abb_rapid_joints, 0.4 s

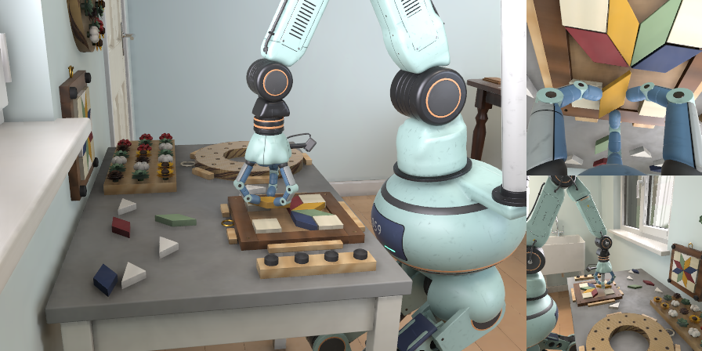R joints -1 10 134 -2 26 -59, 307 3 41, -1 -1 -100, 47 88 -2, 36, tips 0 -27 133, 22 14 133, -21 13 132. Torso joints 167. Base. Camera 597 993 443, -26 -91 -32, -96 27 1
MoveAbsJ [-1.0,9.7,134.3,-2.2,25.6,-59.1], vmax, fine, tool0;
g_MoveTo 35.9;
Set_thumb [0.0,-27.1,132.8];
Set_index [22.3,13.7,132.5];
Set_middle [-20.8,13.1,132.3];
Set_torso [167.3];
Set_base [0.0,0.0,0.0];

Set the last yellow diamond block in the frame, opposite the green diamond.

MoveAbsJ [-2.0,11.6,134.0,-5.9,24.7,-54.9], vmax, fine, tool0;
g_MoveTo 21.0;
Set_thumb [0.0,-23.1,130.9];
Set_index [20.1,10.0,131.1];
Set_middle [-18.6,10.7,130.7];
Set_base [-0.1,0.1,0.0];
